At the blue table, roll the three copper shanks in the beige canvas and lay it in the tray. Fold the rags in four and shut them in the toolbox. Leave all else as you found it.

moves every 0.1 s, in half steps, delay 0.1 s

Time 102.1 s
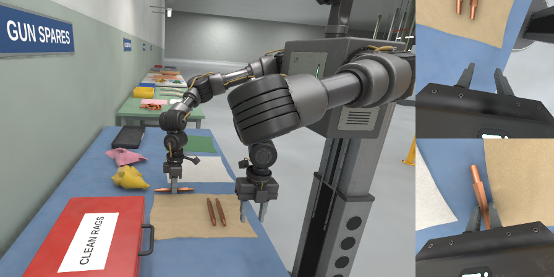C518 R473637482500600500519500402018e492538532 L538614410500600500599500514046e523521356

hold
R500498500500500500491
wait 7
R503472500
R504448498500498500500
R508438497500492500500e486458512
R517446494500484500500
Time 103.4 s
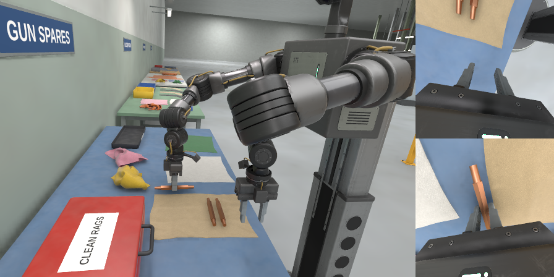C518 R473631482499600500520500402018e491533534 L538614410500600500599500514046e523521356

R525460488500474500500
R532472484501466499500
R542484479501460499500
R548486473500460500500
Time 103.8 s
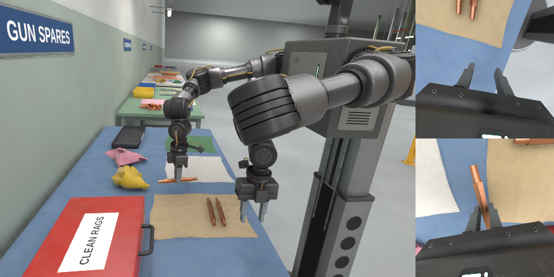C518 R479623479500600500541500409018e489529533 L538614410500600500599500514046e523521356

R554488469500458500500
R556490468500460500500
R560492466501458499500
R560494466501460499500e501494462
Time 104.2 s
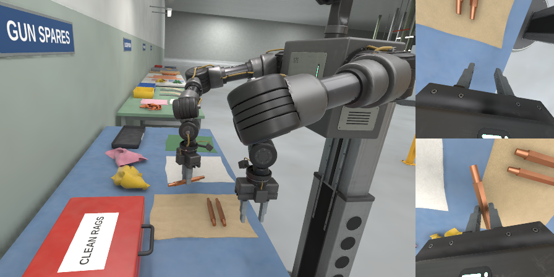C518 R490622473500600500564500423018e489528528 L538614410500600500599500514046e522521356

R559494465500460500500e500488456
R557496466500460500500e499476452
R554498469499460499500e500480456
R553500471500458497500e505490455
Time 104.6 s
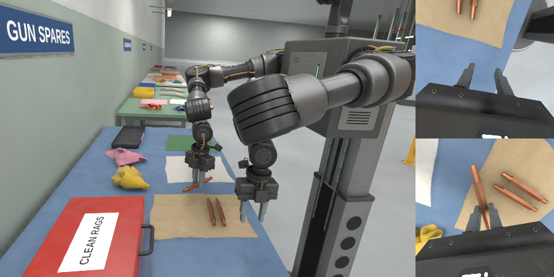C518 R500621467500600500581500441018e489525519 L538614410500600500599500514046e523521356

R550504471500458500500e508502457
R550506471500460500500e510506455
R553510471500460500500e512508453
R554510469500460500500
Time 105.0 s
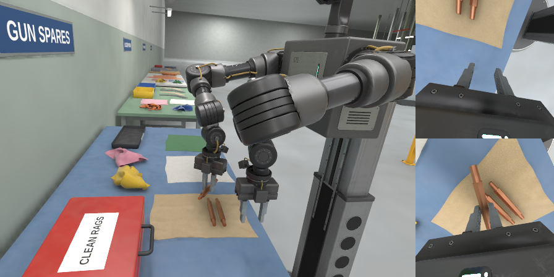C518 R510622461500600500594500465018e491526511 L538614410500600500599500514046e523521356

R553514471500460500500
R552514469500460500500
R552518469500460500500
R550520471500460500500
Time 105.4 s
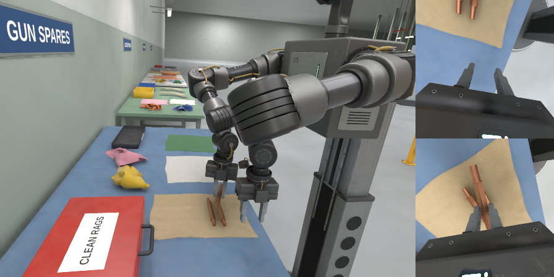C518 R520625455500600500600500492018e495529501 L538614410500600500599500514046e523521356

R542518476500468500500
R529510481500478500500e515520478
R517506491500488500500e508514491
hold
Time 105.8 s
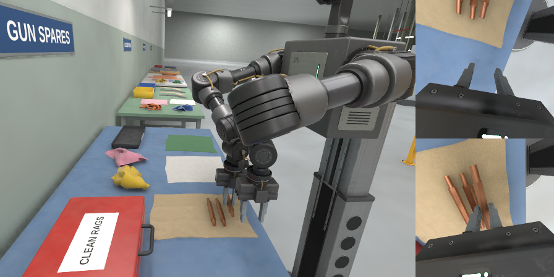C518 R527628451500600500599500512018e498533496 L538614409500600501599500514046e523521356

hold
hold
hold
R491498497
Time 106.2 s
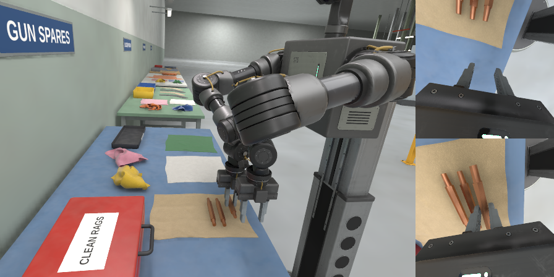C518 R528629451500600500599500513018e498532496 L538614410500600501599500514046e523521356

R482498496
R470498496
R467500496
R466500495
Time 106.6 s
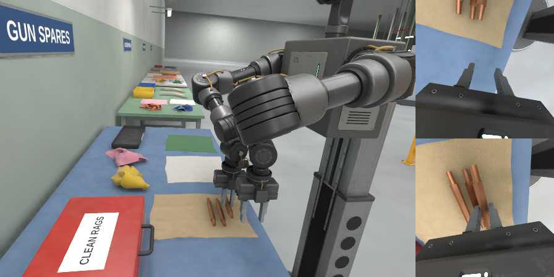C518 R523629450500600500599500513018e497532497 L538614410500600501599500514046e523521356

R469502495
R473502496
R477504498
R482508499
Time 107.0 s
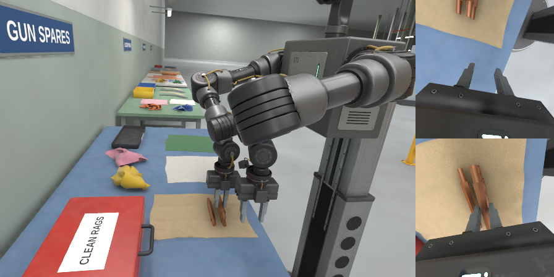C518 R517629449500600500599500513018e496531498 L538614410500600501599500514046e523521356

R484512499
R490514499
R496512499
R499508499
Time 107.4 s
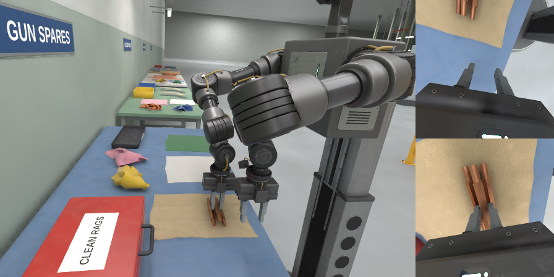C518 R515632449500600500599500513018e497533498 L538614410500600501599500514046e523521356

hold
hold
hold
hold
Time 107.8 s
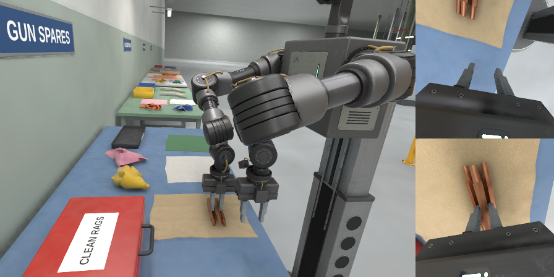C518 R515633449500600500599500513018e497533498 L538614410500600501599500514046e523521356

R501500501
hold
hold
hold
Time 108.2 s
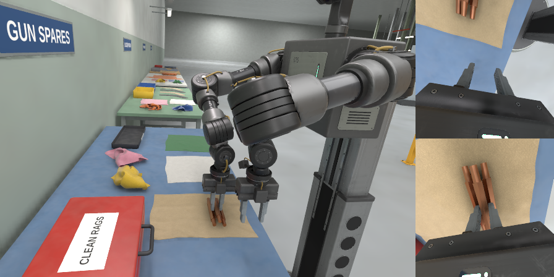C518 R515633449500600500599500513018e497533498 L538614410500600501599500514046e523521356

R500502500500500500510
R500502500500500500504
R500502500500500500508
hold
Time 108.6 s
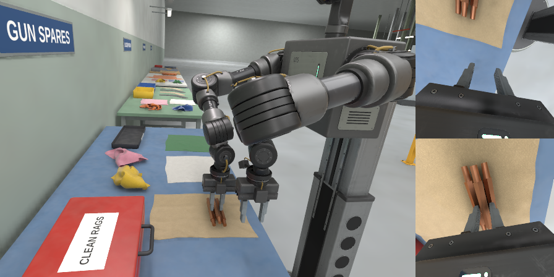C518 R515633449500600500599500513022e497533498 L538614410500600500599500514046e523521356

R500502500500500500508
hold
hold
hold
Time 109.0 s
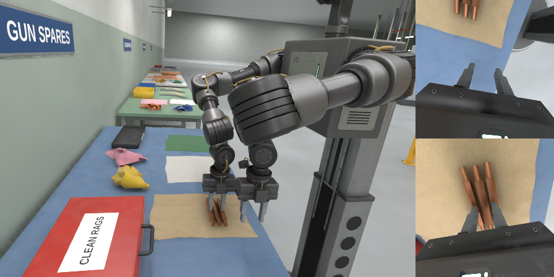C518 R515633449500600500599500513030e497533498 L538614410500600500599500514046e523521356

R500484503 L500502506
R502468504 L500504514
R502464510 L501508523
R509474520500500500505 L501514531499500501497
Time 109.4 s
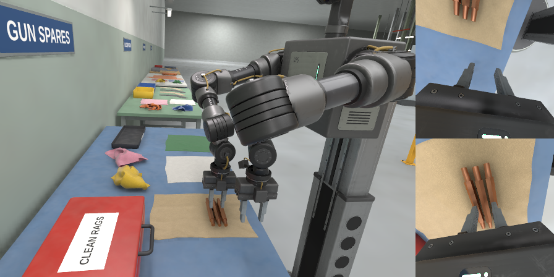C518 R515628450500600500599500513030e496530499 L538615412500600501599500514046e521522358

R522488535e489490520 L501520540
R534496549500500500508 L500524544
R544500561 L498530545
R551500565 L500534547e487530546
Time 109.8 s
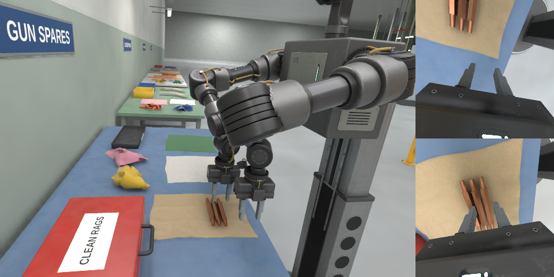C518 R522626460500600500599500513038e494530505 L538620421500600500599500514043e518527368

R552502558 L498538545e491532547
R546506547 L498540542e495534543
R539522537 L498546540500500500497e499540538
R533536529 L499550538e502542535
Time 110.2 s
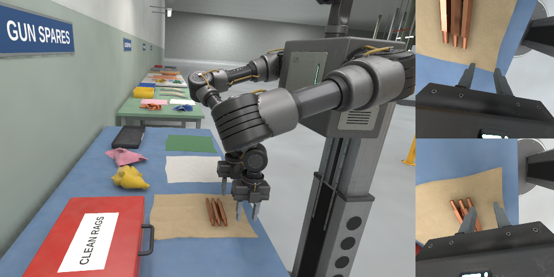C518 R531629469500600500599500513038e494533509 L538629429500600500599500514040e517534377

R526542519 L498546531
R517534511 L498532523
R509520505 L500518511
hold
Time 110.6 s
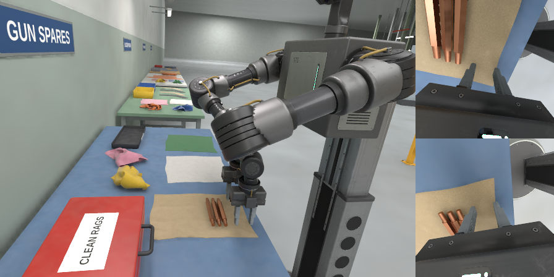C518 R534635471500600500599500513038e495539510 L538634433500600500599500514040e518540381

hold
hold
R500502500 L500502500
R500504500 L499504501
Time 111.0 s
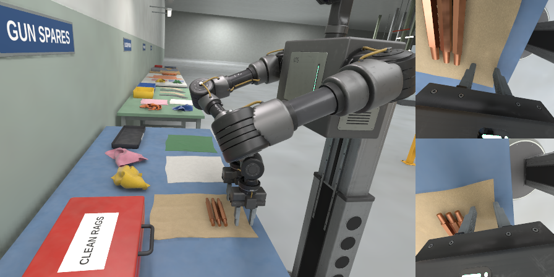C518 R534635471500600500599500513038e495539510 L538635433500600500599500514040e518540381

R500508500 L500508500
R500508500 L500510500
R500508500 L501510499
R500506500 L500506500
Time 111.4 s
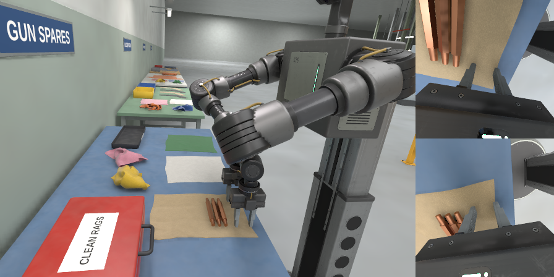C518 R534636471500600500599500513038e496541511 L538637433500600500599500514040e518542381

hold
L500500500501502499500
hold
L500500500500500500500
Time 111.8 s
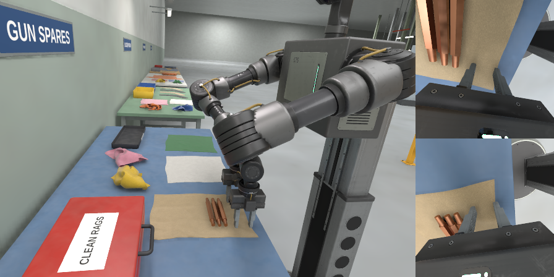C518 R534637471500600500599500513038e496541511 L538637433500600500599499513040e519542380

hold
hold
hold
hold
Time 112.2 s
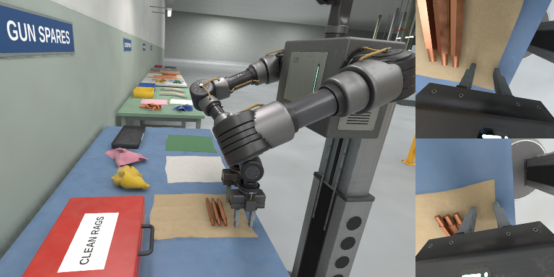C518 R534637471500600500599500513038e496541511 L538637433500600500599500513040e519542381

R500502500 L500502500
R500504500 L500504500
R500506500 L500506500
R500508500500500500503 L500506500
R500506500500500500503
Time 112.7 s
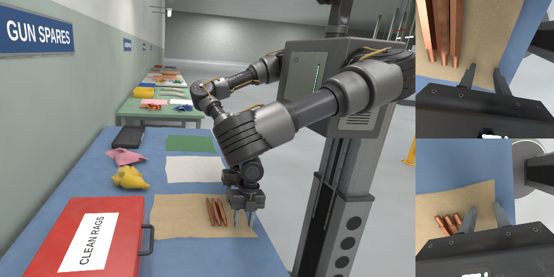C518 R534637471500600500599500513038e496541511 L538637433500600500599500513040e519542381

R500506500500500500493 L500506500500500500493
R500504500500500500490
hold
R499504501500500500503 L500504500
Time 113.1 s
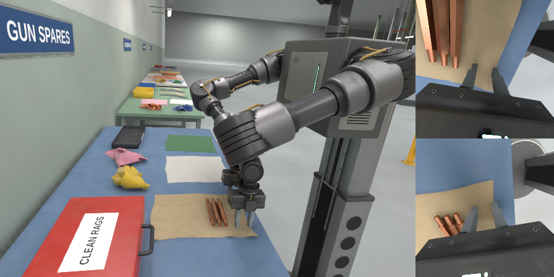C518 R534637471500600500599500513031e496541511 L538637433500600500599500513033e519542381

R499504501500500500497 L500504500500500500495
hold
hold
hold
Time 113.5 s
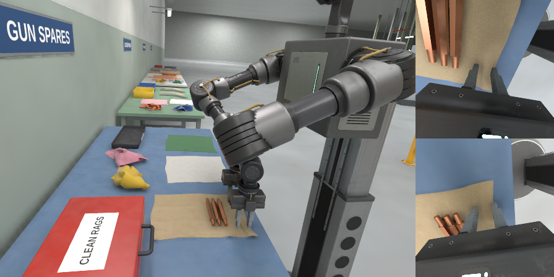C518 R534637471500600500599500513028e496541511 L538637433500600500599499513028e519542381

R499506501501500501494 L499504499500500500495
hold
R499504501
hold
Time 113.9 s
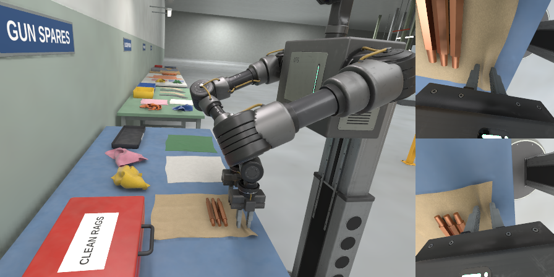C518 R534637471500600500599500513022e496541511 L538637433501600500599499513024e519542381

R499504501500500500495 L500506500500498500495
hold
R499506501 L500504500
hold
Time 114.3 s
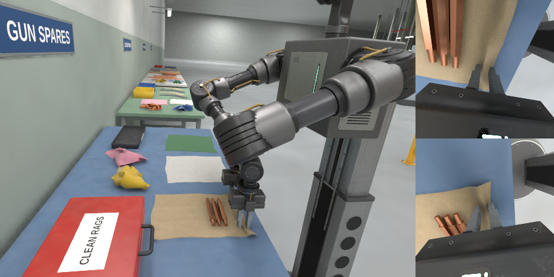C518 R534637471500600500599500513018e496541511 L538637433501600500599499513019e519542381

R499504501500500500495 L500504500500500500495
hold
hold
L499506499
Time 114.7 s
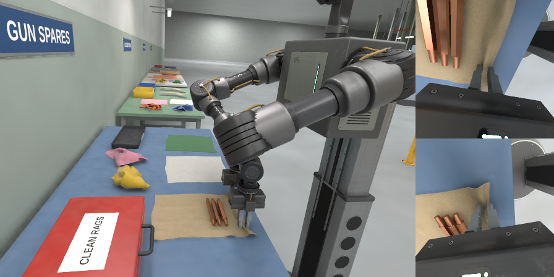C518 R534637471500600500599500513013e496541511 L538637433501600500599499513014e519542381

R497506500501500501496 L499506499500500500495
L499504499
R497504500500500500500
hold
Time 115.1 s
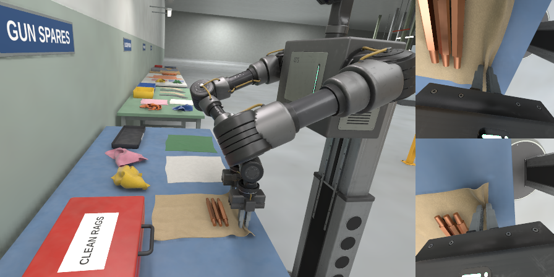C518 R534637471500600500599500513008e496541511 L538637433501600500599499513009e519542381

R499506501500500500497 L500506500500500500497
hold
R500504500500500500505 L501504499
hold
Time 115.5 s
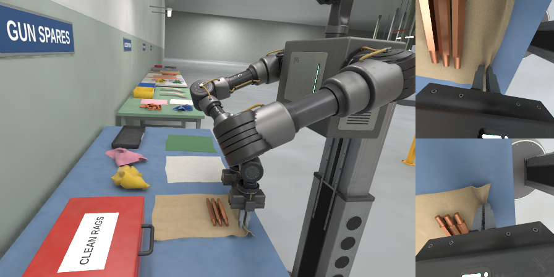C518 R534637471500600500599500513003e496541511 L538637433500600500599500513008e519542381

R500506500500500500495
hold
R501504501 L501506499
hold
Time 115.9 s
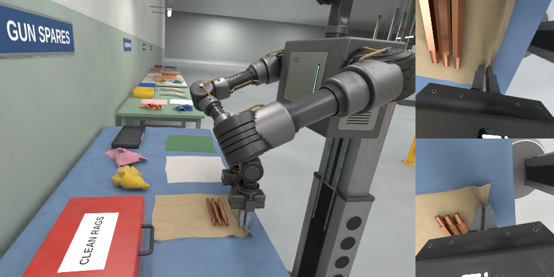C518 R534637471500600500599500513005e496541511 L538637433500600500599500513008e519542381

hold
L501504499
R499506501
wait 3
R499502501 L501502499
R501500501 L503500500
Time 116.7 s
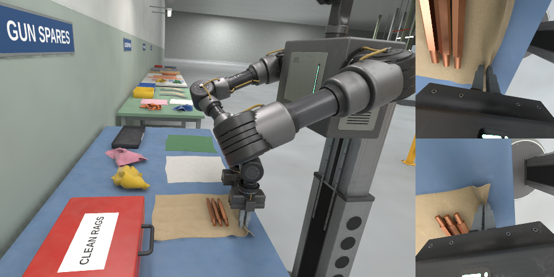C518 R534637471500600500599500513002e496541511 L538637433500600500599500513008e519542380

R504498501 L504498498
R507494501 L506494500499500501500
R507494501 L508494500
R507494501 L510496501
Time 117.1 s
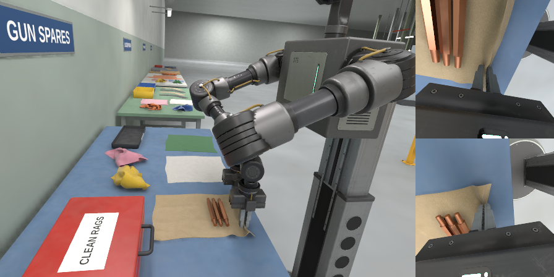C518 R535636471500600500599500513002e496541511 L539636433500600500599500513008e518542381

R510498501 L511498500
R511498503 L511498500
R513500501 L513498501
R511498503 L514498503
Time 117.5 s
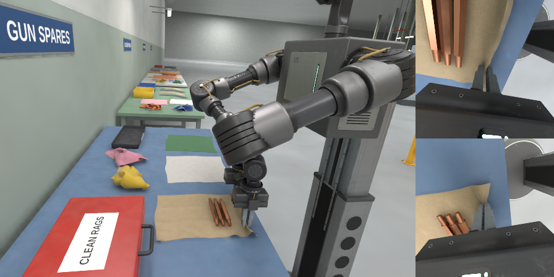C518 R537636471500600500599500513002e496541510 L541636433500600500599500513008e518542382

R514498503 L514500503
R514498503 L514500503
R513500501 L513500501
R510500501 L510500501
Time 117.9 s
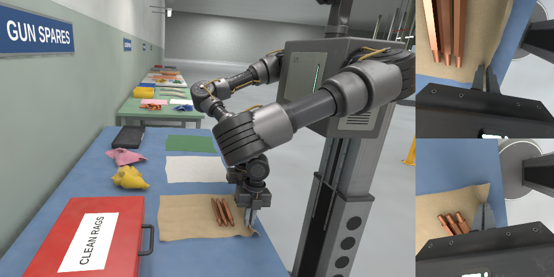C518 R539636472500600500599500513002e497542509 L543636434500600500599500513008e519543383

L506500500
hold
hold
hold
R499494501501500499500 L500492500500500497500
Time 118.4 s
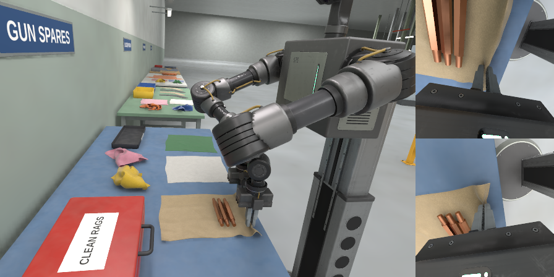C518 R540636472500600500599500513002e497542508 L544636434500600500599500513008e519543383

R497486500501500496500 L497486500501500493500
R493478499501500490500 L493478499501500490500
R490474499501500487500 L490474499503500489500
R487474499503500486500 L489472497503500486500
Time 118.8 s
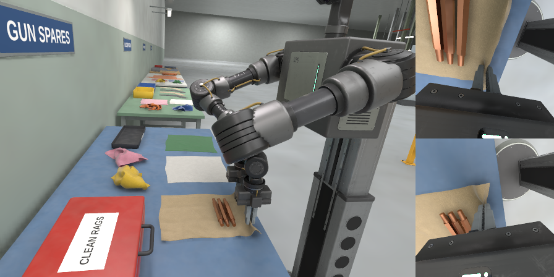C518 R538632472505600501599495513002e495539511 L543632434505600501599495513008e518540381

R486476497503500486500 L487476499503500486500
R483480498503500486500 L486480497501502484500
R483484498503500486500 L484482496501502484500
R482486499503500486500 L483484498502500483500
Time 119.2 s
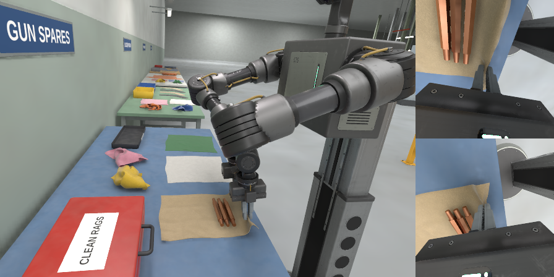C518 R535628471515599503598485513002e493535515 L540628433515599502598485512008e517535378

R480486498502500483500 L480486498502500483500
R477488498502500483500 L477488498502500483500
R476490496501500482500 L474488498502500483500
R473492496501500482500 L473492496502500483500
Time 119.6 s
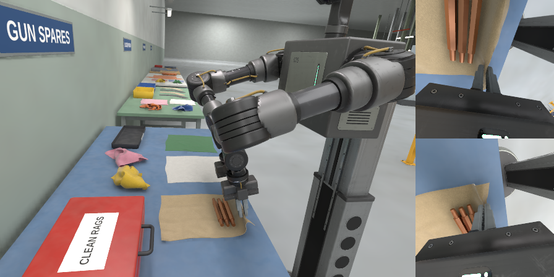C518 R531625471526597504596474513002e492533518 L536625433527596504596473512008e517533376

R474494495504500482500 L474494495501500482500
R476496496504500482500 L474498495502500480500
R476500496502502480500 L476500496502500480500
R477504498502502480500 L476504496502500480500
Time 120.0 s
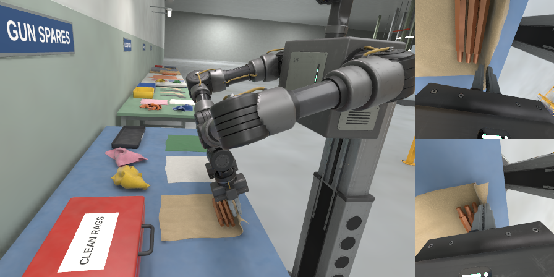C518 R525625470540592506591460512002e491532519 L530625432541591505591459512008e516532377

R477506498502500480500 L477506498502500480500
R477508498502498480500 L477508498502500480500
R477508498502500480500 L477508498502500480500
R479510496504500482500 L479510496502500483500
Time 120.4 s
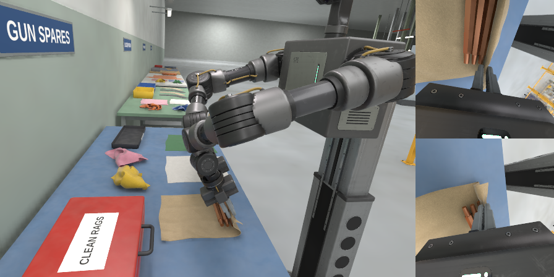C518 R521626469550586507585449512002e492533516 L526626431551586506585448511008e515533382

R477512498502500483500 L479512496502500483500
R480514498502500483500 L480514498502500483500
R480514498504500484500 L480514498501500484500
R486512497503500489500 L483512498501500487500
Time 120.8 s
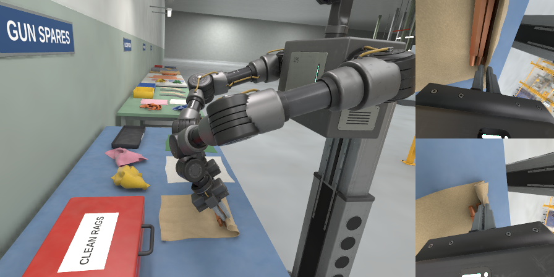C518 R517629469560579508579439510002e494535509 L522629431561579508578439510008e514535391

R489508497501500493500 L487508499501500493500
R494504500500500494500
L500502500500500500500
L501500499
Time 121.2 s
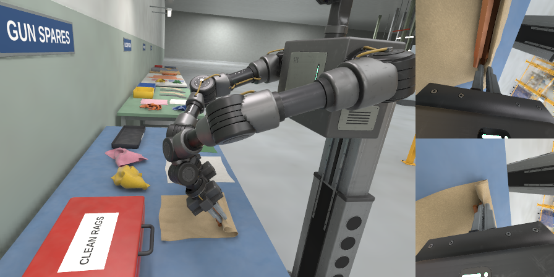C518 R516630469564577509576436510002e496536505 L520630431564577508576436510008e514536396

hold
hold
hold
hold
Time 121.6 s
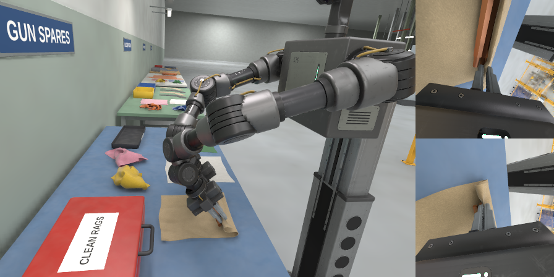C518 R516630469563577509576436510002e496536505 L520630431564577508576436510008e514536395

R497498500 L497498500e495492509
R493496499500500500510 L493496499e493488510
R490494499500500500506 L487492499e492486511
R487492499500500500518 L487492499500500500513
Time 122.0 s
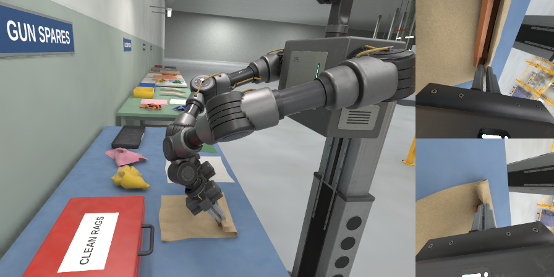C518 R514629468563577509576436510010e496535504 L519629431564577508576436510008e513534397

R486488497 L486488497
R487486496500500500515 L486488497500500500508
R489486497 L486486497
R487490499 L489490500
